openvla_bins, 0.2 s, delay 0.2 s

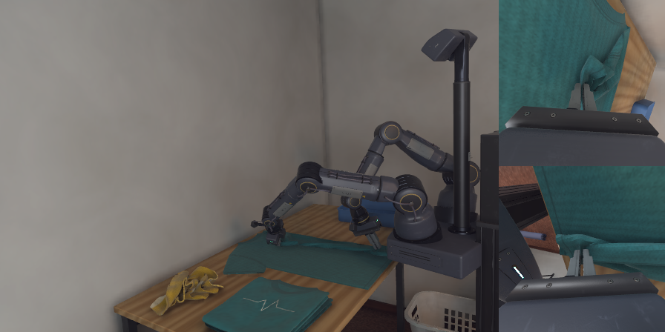R 528 329 1612, 51 85 12, -71 34 62, 5. L 131 351 1786, 20 64 74, 31 -76 58, 4. Base. Camera 1404, -8 -99 -15

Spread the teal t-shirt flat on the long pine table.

129 130 128 128 128 128 15 128 128 128 128 128 128 15 128 128 128
